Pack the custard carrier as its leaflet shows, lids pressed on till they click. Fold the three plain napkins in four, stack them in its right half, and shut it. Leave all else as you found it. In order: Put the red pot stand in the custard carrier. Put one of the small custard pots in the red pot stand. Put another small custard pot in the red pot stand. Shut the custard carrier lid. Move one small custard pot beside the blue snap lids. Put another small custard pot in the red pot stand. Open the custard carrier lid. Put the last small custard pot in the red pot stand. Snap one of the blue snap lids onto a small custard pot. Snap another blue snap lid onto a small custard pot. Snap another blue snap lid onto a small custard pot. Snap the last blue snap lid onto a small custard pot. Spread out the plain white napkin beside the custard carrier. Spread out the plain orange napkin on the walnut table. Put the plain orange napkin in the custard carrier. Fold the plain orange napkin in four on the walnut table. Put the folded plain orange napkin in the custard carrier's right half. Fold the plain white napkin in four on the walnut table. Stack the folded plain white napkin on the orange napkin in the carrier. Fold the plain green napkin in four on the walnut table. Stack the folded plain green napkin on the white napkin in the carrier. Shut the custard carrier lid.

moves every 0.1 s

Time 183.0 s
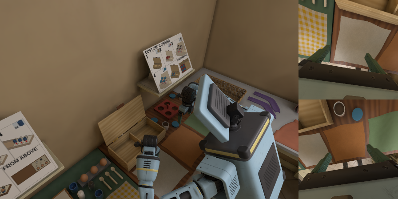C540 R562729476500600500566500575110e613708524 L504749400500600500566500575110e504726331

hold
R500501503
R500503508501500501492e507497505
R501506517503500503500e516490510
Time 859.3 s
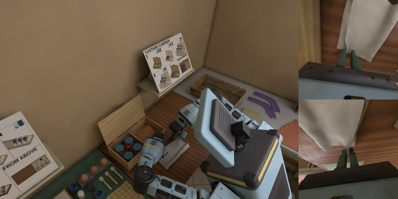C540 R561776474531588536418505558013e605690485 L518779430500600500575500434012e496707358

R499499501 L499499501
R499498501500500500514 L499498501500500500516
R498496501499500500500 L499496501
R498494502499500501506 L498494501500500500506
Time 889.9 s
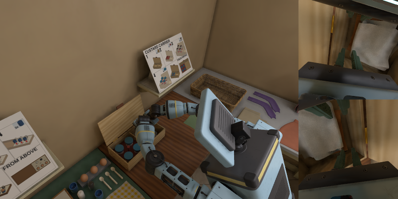C540 R497766498472591530431459560020e589707471 L482767480479590538569541440020e510713383

R499488500502500502500 L499487500502500502503
R501486498 L501486497
R502485494500500500505 L503485495e496488494
R504483493 L504484493
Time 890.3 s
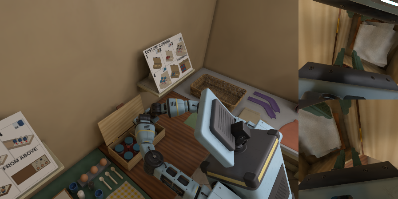C540 R497760497470590532432457559026e590702473 L482761478478589539568543441023e508710381

R506483492499500499503 L506483492499500499506
R508483490498500498500 L508483489498500498500
R510483487497500497505 L510483487497500497504
R514483485496500496500 L514483485497500496500
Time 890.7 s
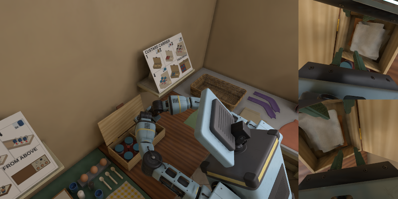C540 R501752492473592530431460560034e593695474 L486753474480591537569540439033e506705377

R516483483496500495504 L516483484496500495504
R516483483496500495500 L517484483495500495500
R516484483495500495504 L516484483495500495504e498487492
R518485483495500495500 L517484483496500494500e498486492
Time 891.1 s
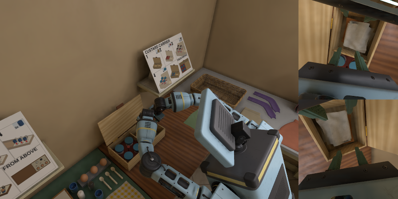C540 R507746486478595525429468562042e597689476 L492747467486594532571532438041e504700372

R518485483496500495500e508483500 L518485483496500495500
R518485483496500495500e506484500 L518487483495500495500
R517486483495500495504e507487501 L518486484495501495504
R517490484495500495500e505492502 L517489484495501495500
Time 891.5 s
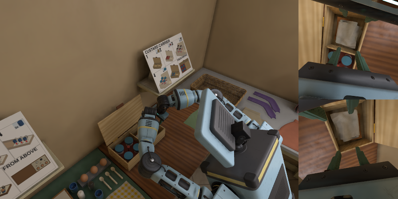C540 R516739477487598517426478564046e601683477 L501739459494597525573521435045e503695369

R515489486496501495500 L515489486496500495500
R512491490497500496500 L512492490497500496500
R507495493498500498500 L507494493
R503498497499500499500 L503497497499500499500
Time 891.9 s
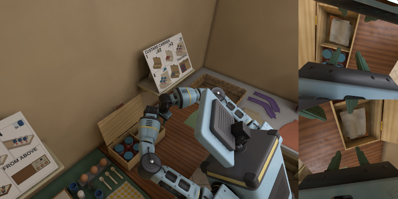C540 R521735473492599513426485565046e603680477 L506736454499598521574515435045e503693366

R501499499
hold
hold
R503500500 L502501499
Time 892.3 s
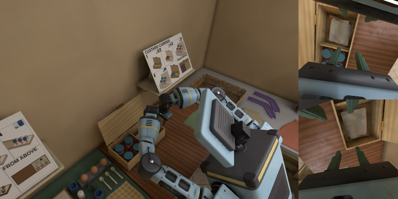C540 R522735472492599513426486565046e603680477 L506735454499598520574514435045e503693367

R507500499499500500500 L505501497499500500500
R512501499 L508500494497500501500
R518501498498500499500 L511500492496499502500
R523501497497500499500 L515501489495499502500
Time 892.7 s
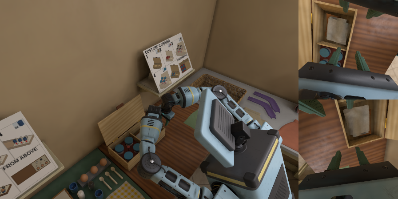C540 R526735472492599512426486565046e607678481 L509736452498598517574513434045e503692366

R526501497497500499503 L517502487494500501503
R528501497497500499500 L517502487494500501500
R529502496497500498500 L518502486494499501500
R530504496497500498500 L519504485495499501500
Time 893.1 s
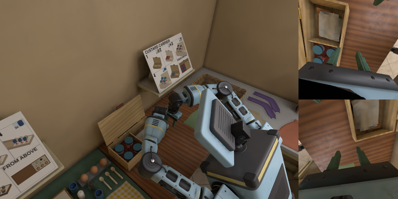C540 R537735471494600507425490566049e617676488 L516736447496600509575509434048e504690366

R531505496497500498500 L519506484496500500500
R532507495497500498500 L520508482497500499500
R533510495498500498500 L521510481497500498500e496500491
R534511495498500498500 L521511481498500498500e496500491
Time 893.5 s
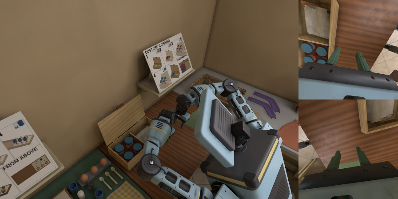C540 R553739469496600503425495566049e628676494 L526740438497600503575505434048e502691364

R534511495498500498500 L520510481498500498500e496502492
R530510495498500498500 L518510482498500498500e496504493
R525508496498499498500 L516508486499500498500e497502494
R518505497 L511506490499500498500
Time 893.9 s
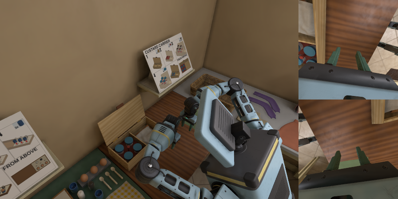C540 R565743467498600501425498566049e637677498 L534744431499600501575502434048e501691360

R511504498499500499500 L507504494
R505502499 L503502497
R501501500500500499500
R500500500
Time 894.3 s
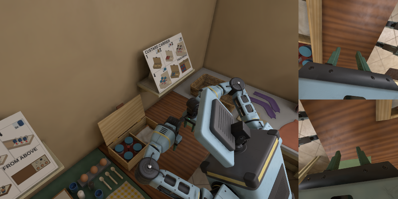C540 R569744466500600500425500566049e639678499 L536745429500600500575500434048e500692360

hold
hold
B500498500
B500495500
B500492500
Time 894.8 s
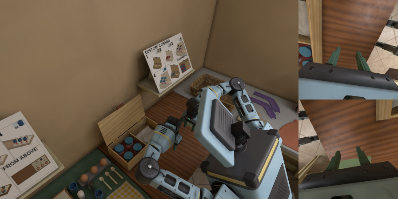C540 R570744467500600500425500566049e640678499 L537745429500600500575500434048e501692361

B500488500
B500485500
B500482500
B500479500
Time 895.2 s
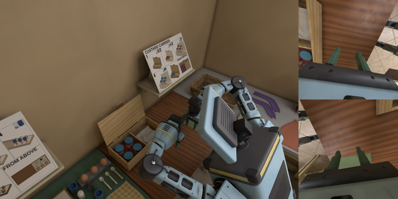C540 R574744472500600500425500566049e644678504 L541745434500600500575500434048e505692365

B500476500
B500473500
B500471500
B500469500
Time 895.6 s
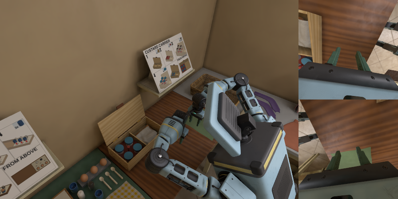C540 R582744481500600500425500566049e652678513 L549745443500600500575500434048e513692374

B500467500
B500465500
B500464501
B500463501
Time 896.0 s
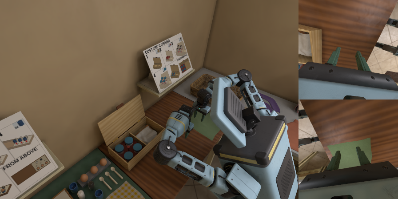C540 R592744492500600500425500566049e662678524 L559745454500600500575500434048e523692386

B500462500
B500462500
B500462500
B500462500
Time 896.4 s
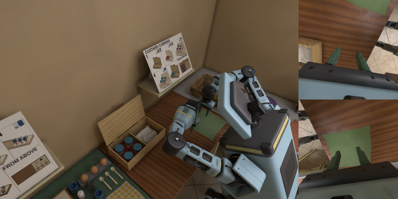C540 R602744503500600500425500566049e673678537 L569745465500600500575500434048e534692398

B500462500
B500463500
B500465500
B500466500
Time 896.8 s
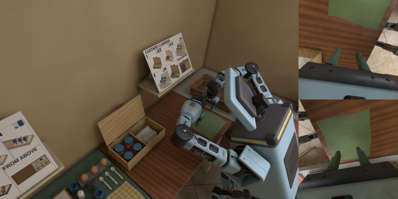C540 R614744517500600500425500566049e684678549 L581745479500600500575500434048e545692411

B500468500
B500470500
B500471500
B500474500
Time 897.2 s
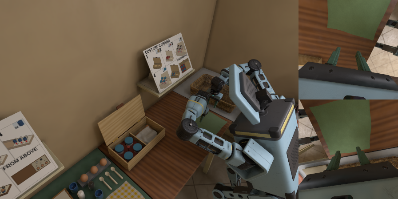C540 R623744527500600500425500566049e693678560 L590745490500600500575500434048e554692421

B500477500
B500480500
B500482501
B500486500
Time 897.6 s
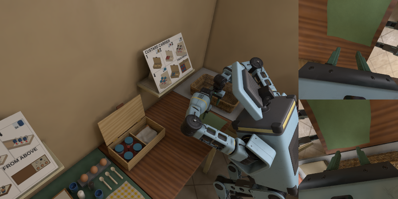C540 R629744534500600500425500566049e699678567 L595745496500600500575500434048e560692428

B500489500
B500493500
B500496500
hold
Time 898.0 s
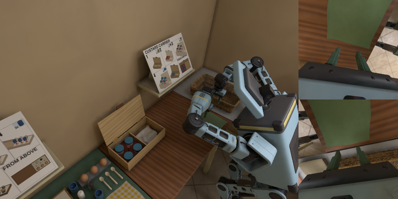C540 R631744537500600500425500566049e701678569 L598745499500600500575500434048e563692430

hold
R500503500 L500503500
R501506500 L501506500
R501512499 L502512500
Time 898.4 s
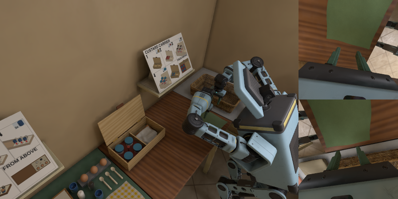C540 R632746537500600500425500566049e701678569 L598746499500600500575500434048e562692430

R502517499 L502517500
R502521499 L502521499
R502523499 L503523499
R503524498 L503525499
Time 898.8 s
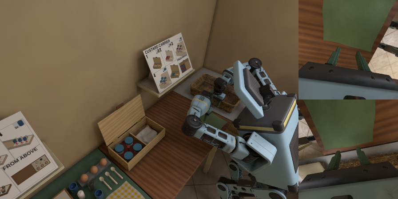C540 R632754537500600500425500566049e700682571 L600755499500600500575500434048e561697431

R503524498 L504524500e499509503
R502524498 L504524499
R502524499 L503524499
R503522499 L502523499
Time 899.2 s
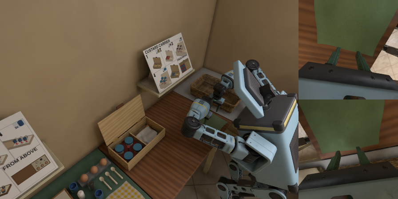C540 R634765536500600500425500566049e698686572 L601766498500600500575500434048e561702433

R502518499 L502518500500500500500
R501513499 L502513500
R501508499 L501508500
hold
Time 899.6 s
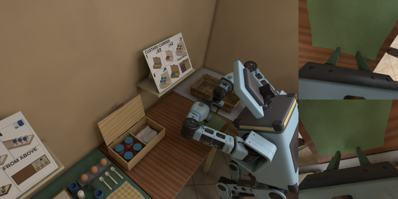C540 R634771536500600500425500566049e696689573 L602772498500600500575500434048e561706434

R500501500
L501500500
hold
hold
R500502500 L500502500
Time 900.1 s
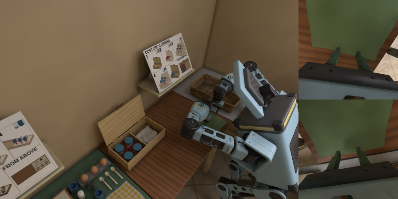C540 R634772536500600500425500566049e696690573 L602773498500600500575500434048e561706434

R501504500 L500504500
R501507500e498500499 L499507499
R500509500 L499509499e501502502
R500510500 L500511499
